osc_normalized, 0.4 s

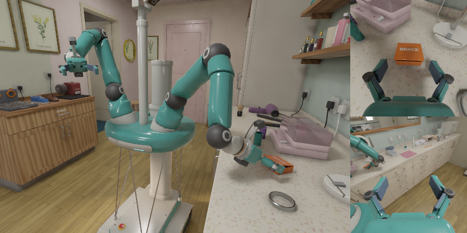R 399 -49 302, 52 82 -22, 84 -54 -4, 96. L 262 629 33, -56 68 -47, 77 64 0, 96. Camera 886 535 335, -89 -37 -27, -39 92 3

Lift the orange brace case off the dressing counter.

[0.000, 0.000, 0.000, 0.000, 0.000, 0.000, -1.00, -0.057, 0.068, -0.067, 0.000, 0.000, 0.000, -1.00]
